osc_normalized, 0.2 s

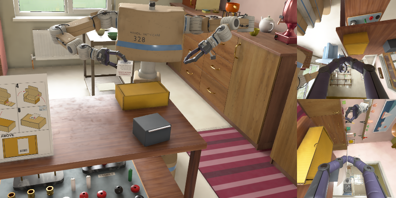R 452 -124 986, 36 93 -5, 14 0 99, 0, tips 0 -4 145, 0 7 145. L 397 194 990, 16 -75 -64, 98 20 0, 0, tips 0 6 145, 0 -8 146. Base. Camera 1890 -22 1497, -90 2 -44, -1 100 6

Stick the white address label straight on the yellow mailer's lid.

[-0.004, -0.010, 0.000, 0.000, 0.000, 0.000, 1.00, 0.000, 0.000, 0.000, 0.000, 0.000, 0.000, -0.004, -0.010, 0.004, 0.000, 0.000, 0.000, 1.00, 0.000, 0.000, 0.000, 0.000, 0.000, 0.000, 0.099, -0.347, 0.160]
